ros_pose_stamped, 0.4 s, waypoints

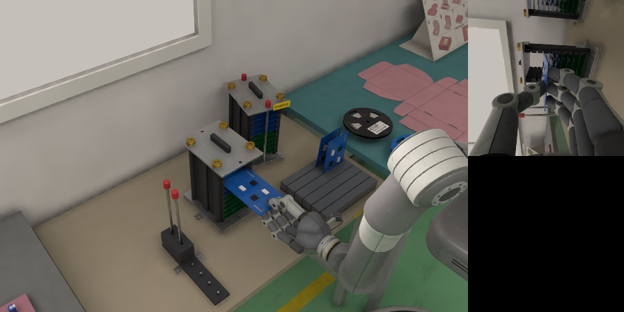R 489 307 937, 100 0 -8, -8 -1 -100, 0, tips 0 -10 175, 30 9 177, 0 9 177, -30 9 178. Base. Camera -54 920 1826, 57 -49 -66, -64 -77 1
pose: {position: {x: 0.4891, y: 0.3069, z: 0.9372}, orientation: {x: -0.521, y: 0.519, z: -0.481, w: 0.478}}
gripper: {position: 0.0000}
thumb: {thumb_x: 0.0000, thumb_y: -0.0099, thumb_z: 0.1750}
index: {index_x: 0.0303, index_y: 0.0094, index_z: 0.1774}
middle: {middle_x: 0.0000, middle_y: 0.0092, middle_z: 0.1771}
ring: {ring_x: -0.0303, ring_y: 0.0087, ring_z: 0.1777}
base: {forward: 0.0000, left: 0.0000, turn_left: 0.000}

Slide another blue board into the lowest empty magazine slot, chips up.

pose: {position: {x: 0.5397, y: 0.3074, z: 0.9371}, orientation: {x: -0.520, y: 0.519, z: -0.481, w: 0.478}}
thumb: {thumb_x: 0.0000, thumb_y: 0.0101, thumb_z: 0.1650}
index: {index_x: 0.0303, index_y: -0.0012, index_z: 0.1729}
middle: {middle_x: 0.0000, middle_y: -0.0005, middle_z: 0.1729}
ring: {ring_x: -0.0303, ring_y: -0.0029, ring_z: 0.1725}
